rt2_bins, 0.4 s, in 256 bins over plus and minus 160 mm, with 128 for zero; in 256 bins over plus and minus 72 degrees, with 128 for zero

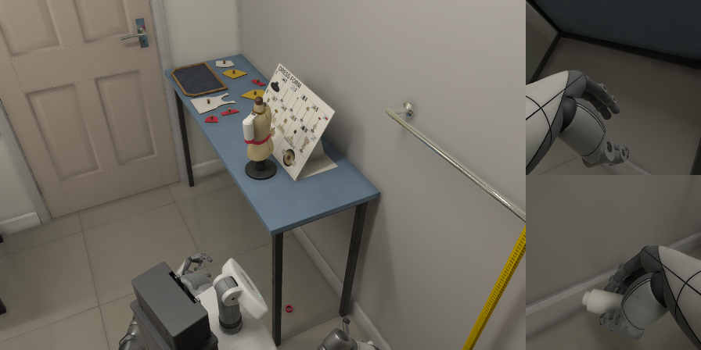R 580 -169 186, 46 19 -87, 41 -91 2, 28, tips 15 28 133, 26 72 136, 6 72 135, -11 47 60. L 279 511 307, 77 -62 -16, -58 -58 -57, 48, tips 13 -18 134, 26 -82 135, 7 -83 135, -11 -44 71. Base. Camera -345 -645 1916, 49 59 -64, 77 -64 -1

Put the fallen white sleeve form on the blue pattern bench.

0 114 164 169 128 128 128 222 128 128 129 128 128 128 128 128 128 128 128 128 128 128 128 128 128 128 137 128 128 128 128 128 128 128 128 128 128 128 128 128 128 128
